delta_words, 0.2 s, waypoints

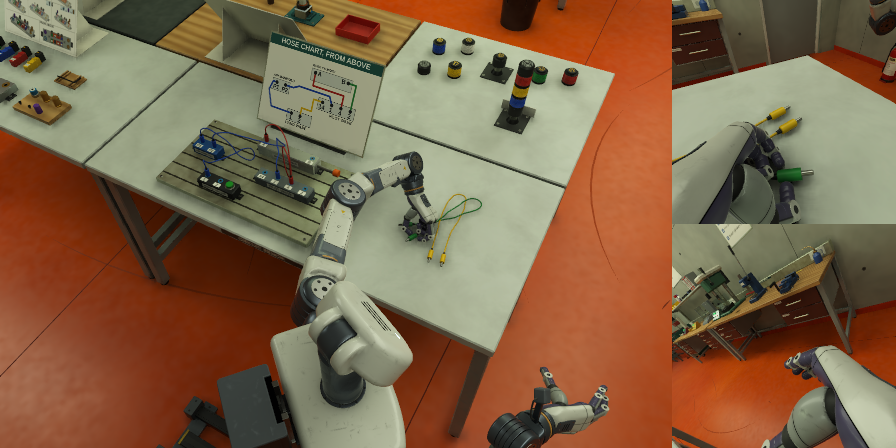R 446 1165 491, 32 38 87, 93 6 -36, 96, tips 15 -12 123, 21 106 124, 4 106 125, -13 107 122, -28 104 102. L 180 1403 1045, -30 86 -41, -80 0 60, 9, tips 18 -30 106, 18 -64 108, 6 -43 74, -10 -40 66, -22 -39 60. Base. Camera 1400, -3 78 62, 100 4 0

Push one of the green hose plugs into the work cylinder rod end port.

R right 0 L left 1 down 2 tipaway 0 close 4t500497500i500505500m500500500r500500500l500500500 B500500500
